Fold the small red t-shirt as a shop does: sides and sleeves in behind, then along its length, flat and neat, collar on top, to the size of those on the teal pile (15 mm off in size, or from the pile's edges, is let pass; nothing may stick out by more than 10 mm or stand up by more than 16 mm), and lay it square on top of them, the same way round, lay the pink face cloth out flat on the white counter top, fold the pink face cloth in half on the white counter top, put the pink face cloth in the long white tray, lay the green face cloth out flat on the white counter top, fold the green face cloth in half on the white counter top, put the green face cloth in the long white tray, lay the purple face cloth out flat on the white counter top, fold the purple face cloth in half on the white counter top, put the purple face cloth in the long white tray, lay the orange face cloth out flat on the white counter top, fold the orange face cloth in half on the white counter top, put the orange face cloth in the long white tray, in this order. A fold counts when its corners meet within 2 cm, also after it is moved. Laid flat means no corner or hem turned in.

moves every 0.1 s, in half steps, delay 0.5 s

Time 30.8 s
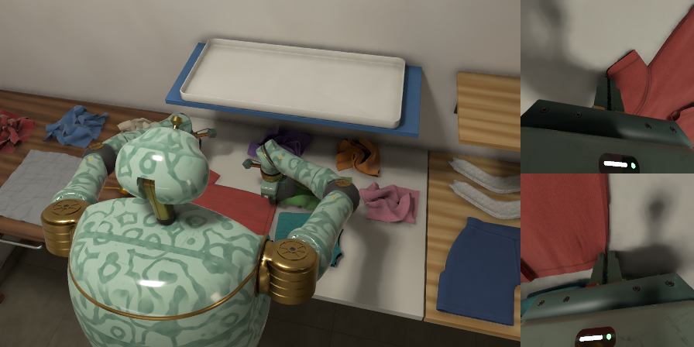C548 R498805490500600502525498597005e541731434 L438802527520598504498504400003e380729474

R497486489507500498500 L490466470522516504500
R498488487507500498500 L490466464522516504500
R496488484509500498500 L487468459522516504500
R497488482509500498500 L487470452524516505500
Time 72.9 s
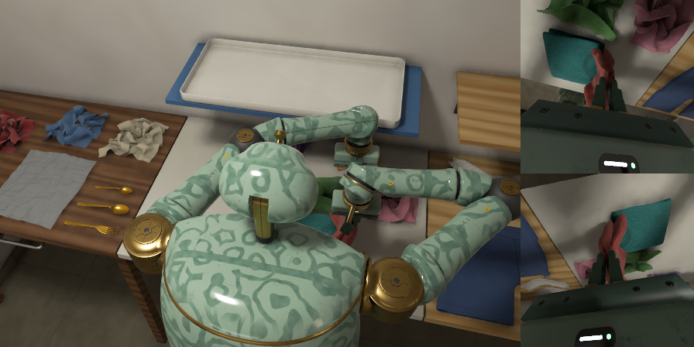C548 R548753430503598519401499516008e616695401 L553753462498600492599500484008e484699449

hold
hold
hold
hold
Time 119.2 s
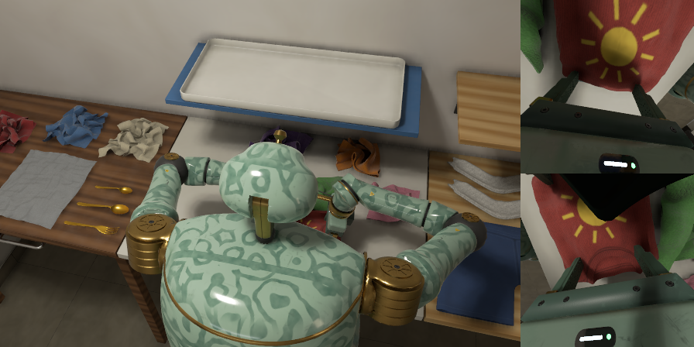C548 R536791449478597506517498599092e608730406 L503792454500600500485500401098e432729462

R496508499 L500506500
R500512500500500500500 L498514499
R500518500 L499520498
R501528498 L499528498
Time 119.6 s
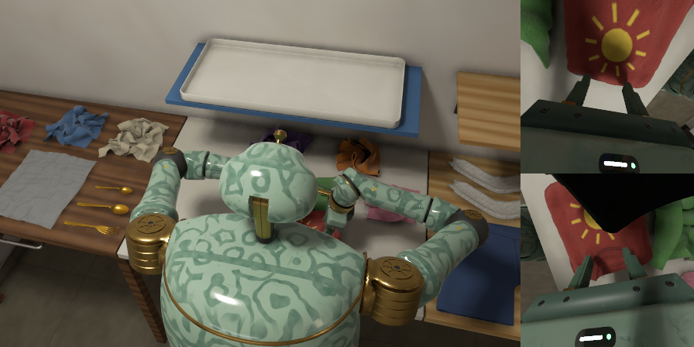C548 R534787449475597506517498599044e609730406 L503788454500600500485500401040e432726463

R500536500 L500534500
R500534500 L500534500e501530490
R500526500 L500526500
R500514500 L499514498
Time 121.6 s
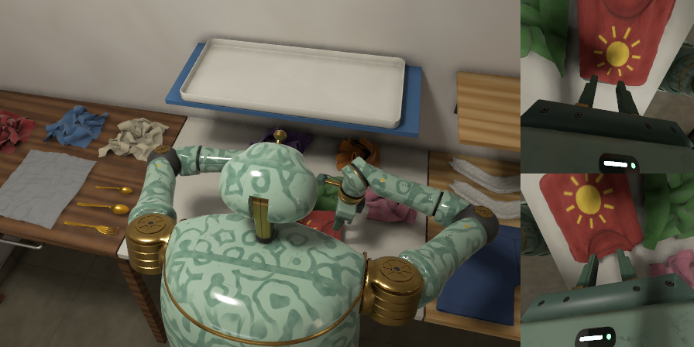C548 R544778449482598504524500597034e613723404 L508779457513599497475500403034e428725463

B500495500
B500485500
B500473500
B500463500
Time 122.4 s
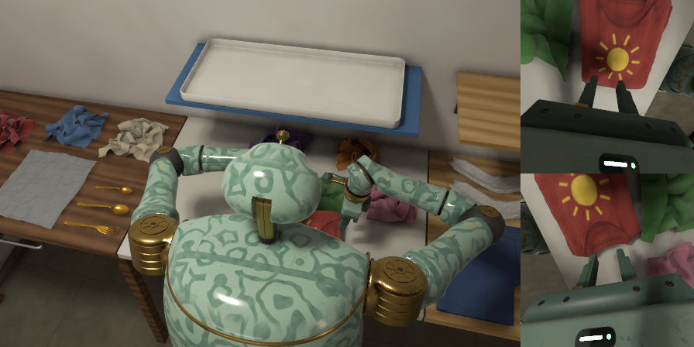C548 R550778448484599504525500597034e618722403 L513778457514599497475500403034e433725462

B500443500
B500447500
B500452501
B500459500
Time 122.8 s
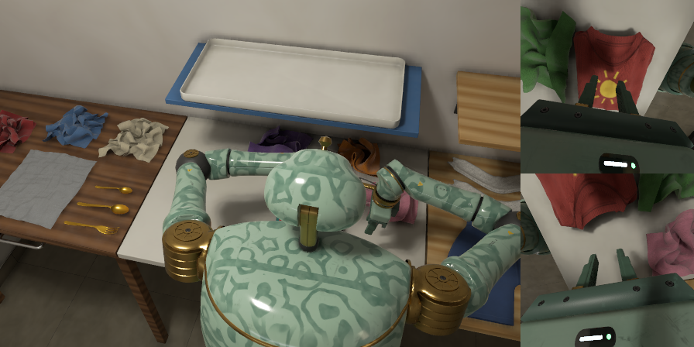C548 R570778443483599504525500597034e638722398 L533778451514599497475500403034e453724457

B500467500
B500477500
B500489500
hold
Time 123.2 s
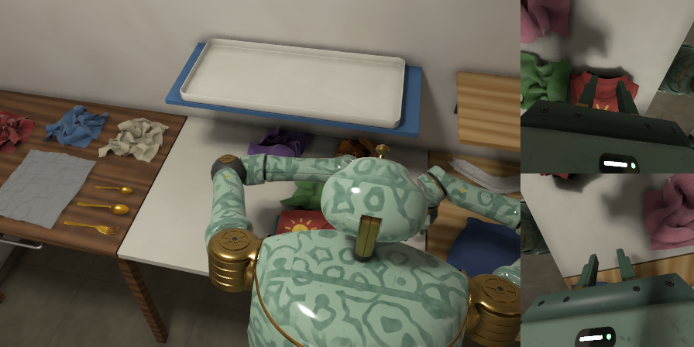C548 R592778437483598504525500597034e660722392 L555778445513599497475500403034e475724451

hold
hold
hold
hold
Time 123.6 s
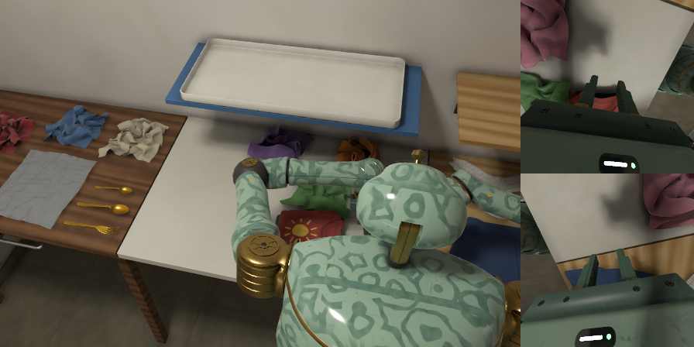C548 R602778434483598504525500597034e670722390 L565778443513599497475500403034e485724448

hold
L501512511502508501500
L503524524501518502500
L505530533503524505500
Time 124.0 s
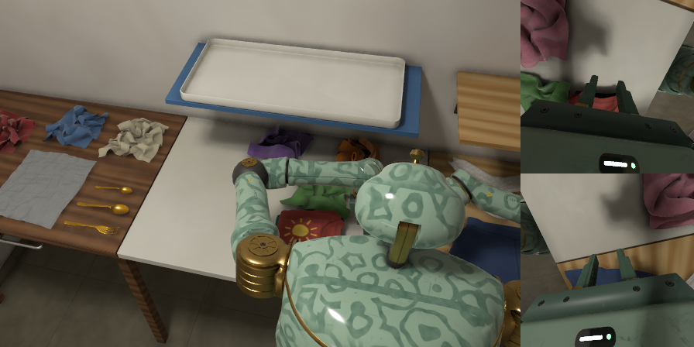C548 R602778435483598504525500597034e670722390 L565778443513599497475500403034e485724449

L504532537503528505500
L506534537503530503500
L505536539503532503500
L507534540505534506500
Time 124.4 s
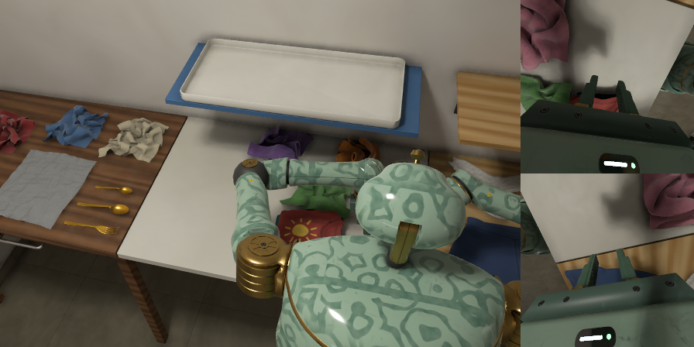C548 R601778435483598504525500597034e670722390 L565781445512599496470500405034e486726448

L509532540505536506503
L509528540505536506500
L507526540505536504500
L508524536505536504500
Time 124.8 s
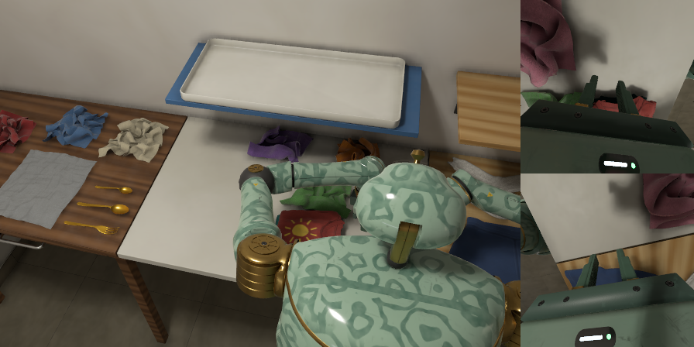C548 R601778435483598504525500597034e670722390 L566788454509600496450501413034e489730447

L509520532505534504500
L510514530505530504500
L508512528505526504500
L508510523503516503500
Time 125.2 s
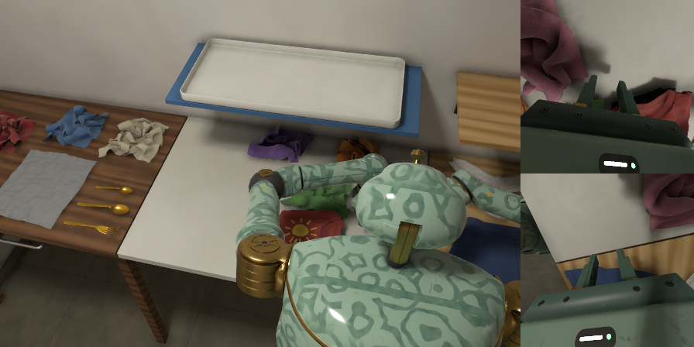C548 R602778435483598504525500597034e670722390 L568794462504600497429501430037e496733446

L507506519
L503502509
hold
hold
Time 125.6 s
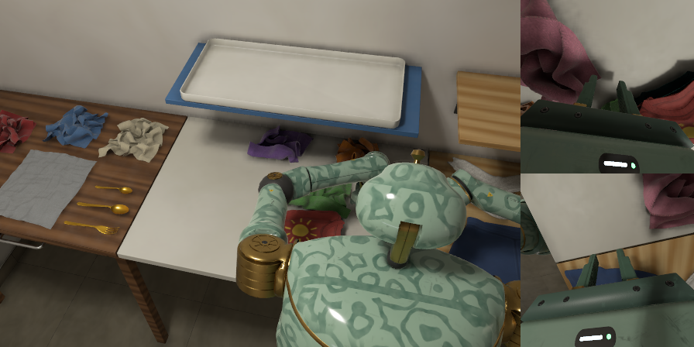C548 R602778435483598504525500597034e670722390 L570798469501600499415500447037e502735445

hold
L502506501500500500497
L501512502
L501518502
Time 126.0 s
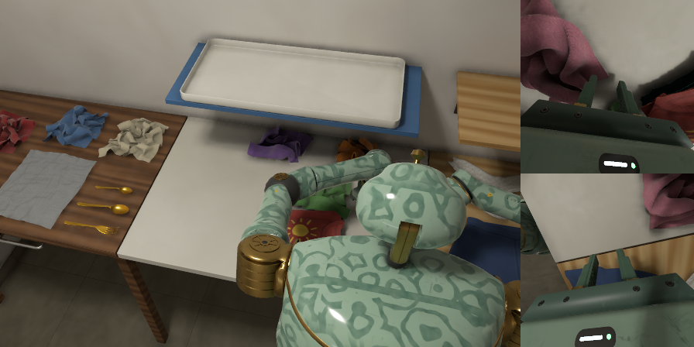C548 R602778435483598504525500597034e670722390 L571799472500600500414500449037e504735444

L501520502
L502518501
L502514501
L502510501500500500497
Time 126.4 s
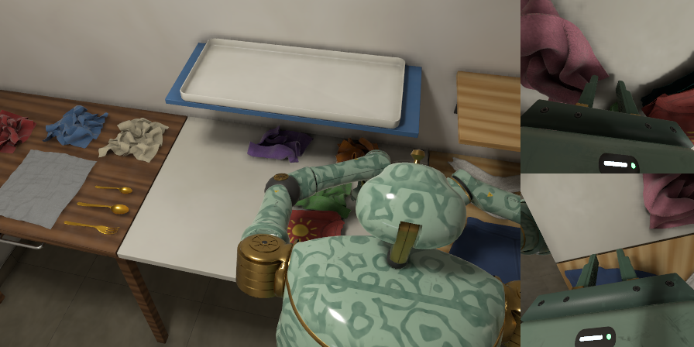C548 R602778435483598504525500597034e670722390 L571800472500600500414500449034e505736444

L500504500
hold
hold
hold
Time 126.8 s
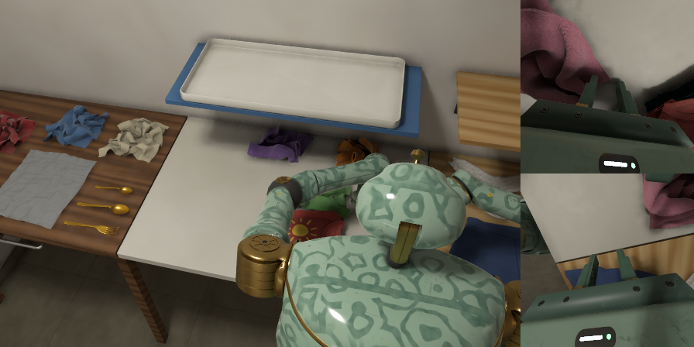C548 R602778435483598504525500597034e670722390 L571804472500600500414500449034e506737443

hold
L500504500501500498500
L501504502501500498495
L501504502501500498500
L503504503502500499494
L504504501503498497500
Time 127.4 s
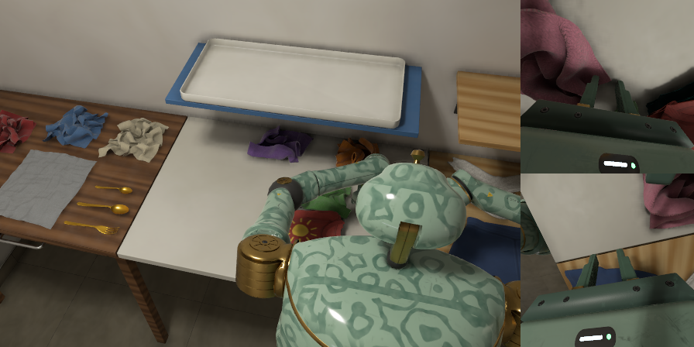C548 R602778435483598504525500597034e670722390 L572804472500600500414500449031e506737443

L504504501501498496492
L503504503501500496500
L503502503503500497497
L503502503503500497500
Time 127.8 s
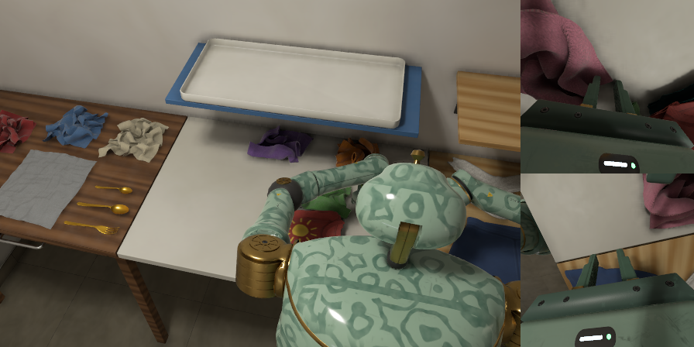C548 R602778435483598504525500597034e670722390 L573804473502600501414503450020e506738443

L504504501501500496497
L504504501
L504502501502500499505
L503502503502500499495
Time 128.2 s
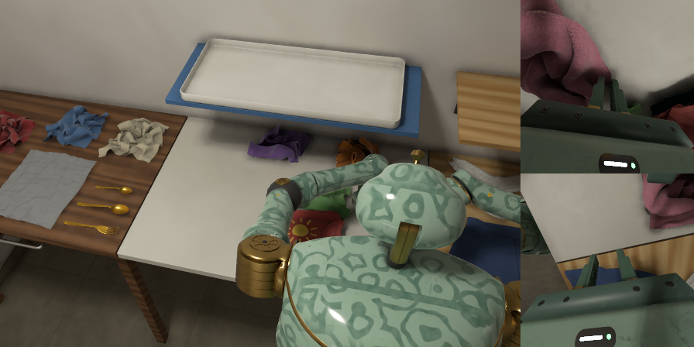C548 R602778434483598504525500597034e670722390 L574804474505600503414506449008e505738443

hold
hold
hold
hold
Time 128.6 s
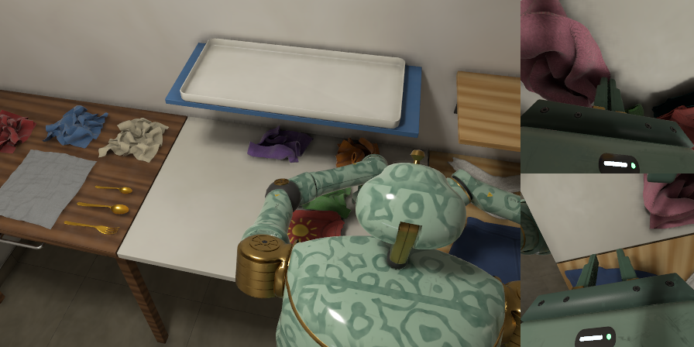C548 R601778434483598504525500597034e670722390 L574804474507600504414508449005e505738443

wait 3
R507498496502500507503 L498494491502500501500
R515494492504500514505 L497486480504500501500
R520492487505500518500 L499478475504500501500
R521490485504500520503 L497474474504500501500
R520488487506500523500 L497470474504500499500
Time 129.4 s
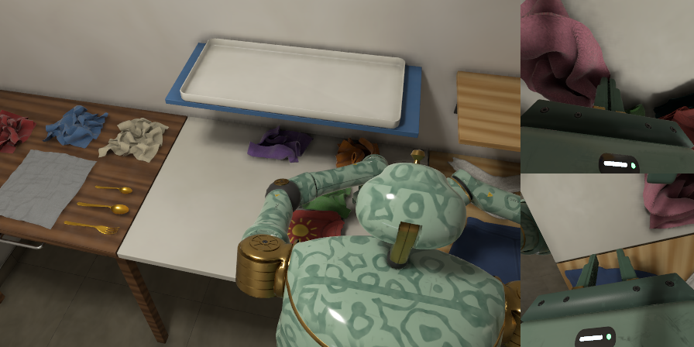C548 R601778435483598504525500597034e670722390 L575804474508600504414509450002e505739443

R519486487507498525503 L497468474506500500500
R518486489507500525500 L497466474506500502500
R516484488507500527504 L498462472506500502500
R511482491506498529500 L498458472506498502500
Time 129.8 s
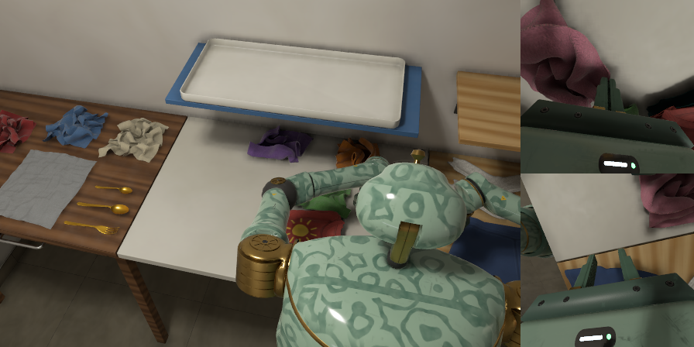C548 R605777433472596507525500597042e675724381 L574800470507599507414510450002e501738444

R507480492506498529500 L497456470506498502500
R504478495508500528500 L498452472506500502500
R501476496508500528500 L498450472506500502500
R499474498507500527500 L496446472508500502500
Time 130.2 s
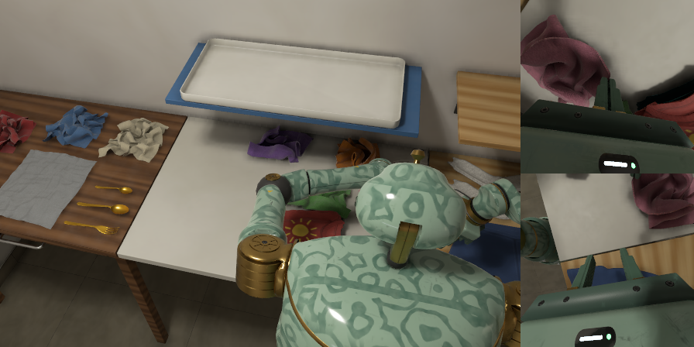C548 R609774430455588512525500597049e681724368 L574793464507599512414512450002e498735445

R496476499507500525500 L495442474508500500500
R492478498506500523500 L495438475
R490478499506500523500 L495436475
R489478501504500520500 L495432475
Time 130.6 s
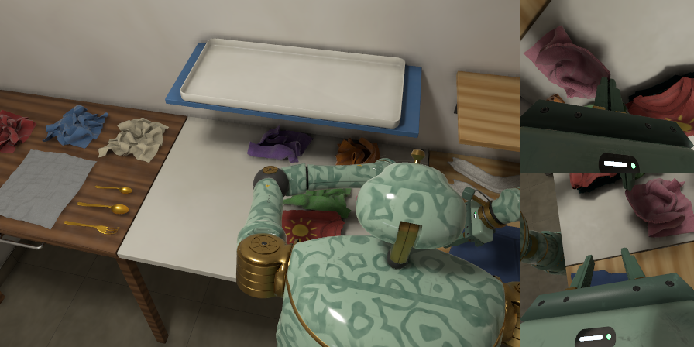C548 R610769429438577516525500597049e683725359 L573784458506598516414513450002e497729447

R489482501503500518500 L492430477
R494488500503500509500 L492426479
L491424481
L491422483
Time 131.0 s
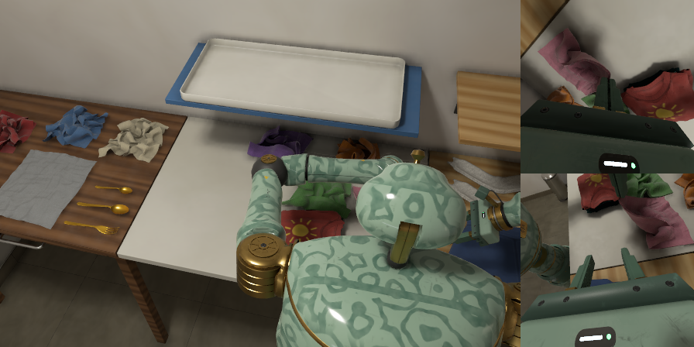C548 R609764429426564519525500597049e684725355 L572771453506598520414515451002e497720450

L488422484e496442499
L487420488
L487420488500502500500
L486420490
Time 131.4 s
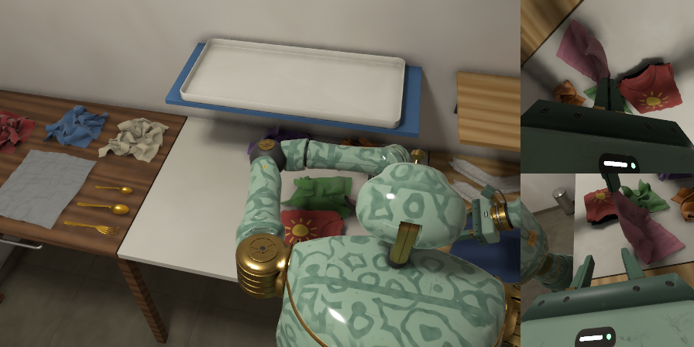C548 R608762430421558521525500597049e684726353 L570756449506598520414515450002e496707451

L486420490
L486420492
L485422493
L485424495e490452484
